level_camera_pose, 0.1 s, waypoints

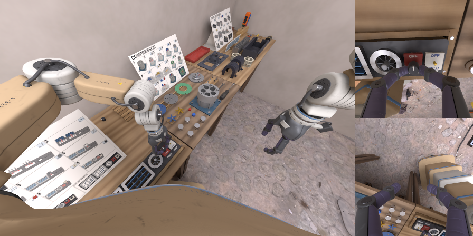R 322 397 182, 0 100 0, -28 0 -96, 50, tips 0 -34 146, 0 33 146. L -64 536 206, 13 99 -10, 63 0 78, 16, tips 0 16 145, 0 -16 146. Base. Camera 608, 0 81 58, 100 0 0
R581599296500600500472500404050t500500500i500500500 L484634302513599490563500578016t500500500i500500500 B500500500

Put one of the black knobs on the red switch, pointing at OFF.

R581599295500600499473499404050 L484635302512599490564500577001t500485493i500522490
